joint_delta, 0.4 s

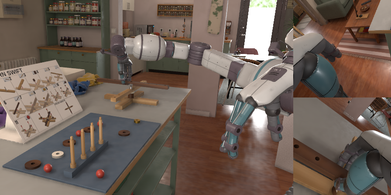R joints 52 100 -14 74 64 -112 110, 444 -948 974, -3 2 -100, -73 -68 1, 23, tips 22 38 153, 34 81 154, 10 82 154. L joints 145 54 -75 132 82 -97 77, 585 138 1089, 0 0 -100, -100 0 0, 119, tips 21 14 152, 30 -130 154, 6 -130 154. Torso joints 274. Base. Camera 1025 495 1331, -43 -86 -28, -90 44 3

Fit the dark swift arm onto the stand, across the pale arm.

R465517497510519524521485t504535486i498483494m498481492 L501500501500501499500500 B500500500
